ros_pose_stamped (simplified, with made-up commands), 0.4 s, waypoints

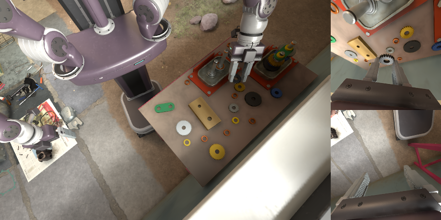R 284 -362 861, 0 0 -100, 0 100 0, 94. L 390 375 952, 44 -22 -87, 45 89 0, 35. Base. Camera 567 42 1453, -34 7 -94, 42 91 -8
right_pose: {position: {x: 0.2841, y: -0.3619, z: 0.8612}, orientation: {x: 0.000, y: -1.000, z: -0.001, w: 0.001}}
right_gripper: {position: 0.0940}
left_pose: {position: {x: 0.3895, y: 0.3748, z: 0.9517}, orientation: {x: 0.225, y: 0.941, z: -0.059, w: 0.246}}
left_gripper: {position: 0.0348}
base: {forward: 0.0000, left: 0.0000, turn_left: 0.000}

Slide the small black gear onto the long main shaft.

right_pose: {position: {x: 0.2838, y: -0.3618, z: 0.8613}, orientation: {x: 0.000, y: -1.000, z: -0.001, w: 0.001}}
left_pose: {position: {x: 0.2725, y: 0.4030, z: 0.9895}, orientation: {x: 0.280, y: 0.926, z: -0.074, w: 0.242}}
left_gripper: {position: 0.0004}
base: {forward: 0.0000, left: -0.0001, turn_left: 0.000}
